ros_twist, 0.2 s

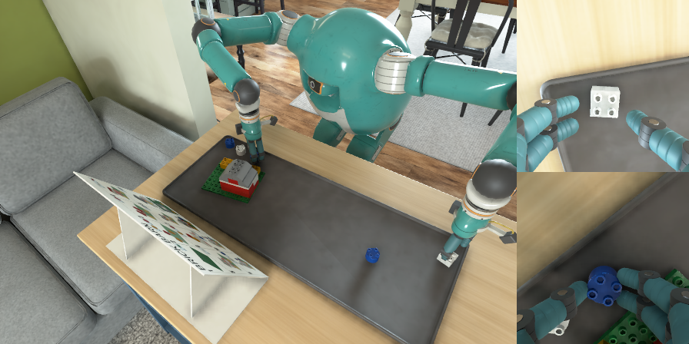R 479 21 31, 1 0 -100, 35 94 0, 25, tips 0 -22 146, 12 21 147, -12 20 147. L 360 614 59, -1 1 -100, 100 2 -1, 43, tips 0 31 145, 12 -30 146, -12 -30 146. Base. Camera 921 679 775, -39 -57 -72, -77 63 -8

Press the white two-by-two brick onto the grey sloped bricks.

right_twist: {linear: {x: 0.000, y: 0.000, z: 0.000}, angular: {x: 0.00, y: 0.00, z: 0.00}}
right_gripper: {position: 0.007}
right_thumb: {thumb_x: 0.000, thumb_y: 0.058, thumb_z: -0.030}
right_index: {index_x: 0.000, index_y: -0.044, index_z: -0.020}
right_middle: {middle_x: 0.000, middle_y: -0.046, middle_z: -0.019}
left_twist: {linear: {x: 0.000, y: 0.000, z: 0.000}, angular: {x: 0.00, y: 0.00, z: 0.00}}
left_gripper: {position: 0.044}
left_thumb: {thumb_x: 0.000, thumb_y: 0.000, thumb_z: 0.000}
left_index: {index_x: 0.000, index_y: 0.000, index_z: 0.000}
left_middle: {middle_x: 0.000, middle_y: 0.000, middle_z: 0.000}
cmd_vel: {linear: {x: 0.000, y: 0.000}, angular: {z: 0.00}}
